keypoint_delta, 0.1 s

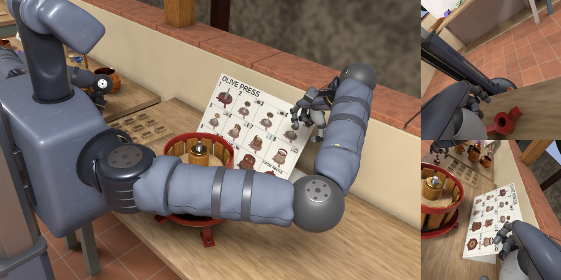R 264 512 804, 0 100 0, -42 0 91, 37, tips 15 11 113, 15 83 113, 6 44 74, -10 40 66, -21 39 60. L -405 773 1093, 0 100 0, 40 0 92, 48, tips 15 -4 125, 15 -90 125, 6 -44 74, -10 -40 66, -21 -39 60. Base. Camera 833, 2 56 83, 100 -4 0

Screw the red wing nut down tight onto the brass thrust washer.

R500500500502500496498500504t500499500i500499499m500500499r500500500l500500500 L500505499502500504499500496t500500500i500501500m500500500r500500499l500500499 B500500500
